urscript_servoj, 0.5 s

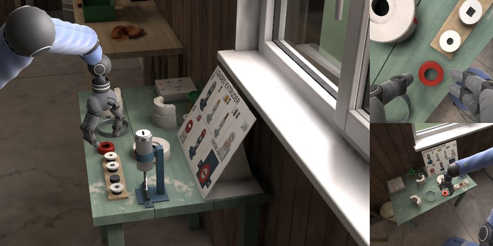R joints 8 128 -8 136 -63 26 -33, 435 -521 59, -1 0 -100, -99 17 0, 68, tips 0 -46 177, 15 45 178, -15 45 178. Torso joints 406. Base. Camera -725 -1751 990, 70 54 -47, 60 -80 0
servoj([0.1364, 2.2307, -0.1400, 2.3767, -1.0912, 0.4521, -0.5747])
rq_move(140)
set_thumb([0.000, -0.046, 0.177])
set_index([0.015, 0.045, 0.178])
set_middle([-0.015, 0.045, 0.178])
set_torso([0.406])
set_base([0.000, 0.000, 0.0000])

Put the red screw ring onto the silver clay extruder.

servoj([0.1252, 2.2125, -0.1491, 2.3803, -1.0838, 0.4232, -0.5712])
rq_move(142)
set_thumb([0.000, -0.045, 0.177])
set_index([0.015, 0.044, 0.178])
set_middle([-0.015, 0.044, 0.178])
set_base([0.000, 0.000, 0.0007])
